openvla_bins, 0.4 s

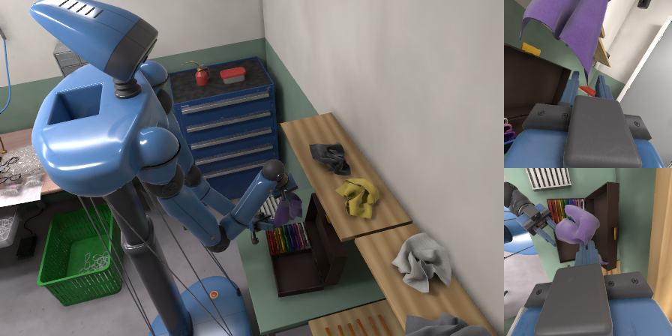R 144 110 1463, 32 46 83, 89 -44 -10, 2. L 100 242 1576, 66 3 -75, -74 22 -64, 33. Base. Camera 1463, -9 -75 -66

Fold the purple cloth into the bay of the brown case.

128 128 128 128 128 128 0 130 128 125 128 128 128 98 128 128 128
